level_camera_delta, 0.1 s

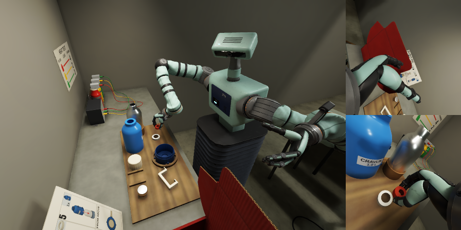R -93 602 799, -14 99 -7, -78 -7 62, 28, tips 13 18 104, 17 58 106, 3 59 105. L 253 281 311, -98 -8 20, 21 -42 88, 81, tips 13 10 103, 18 -89 104, 3 -89 105. Base. Camera 707, 0 54 84, 100 -1 0

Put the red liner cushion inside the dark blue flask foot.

R527495453500487499485t501510498i500492498m500497499 L500500500500500500500t500500500i500500500 B500500500
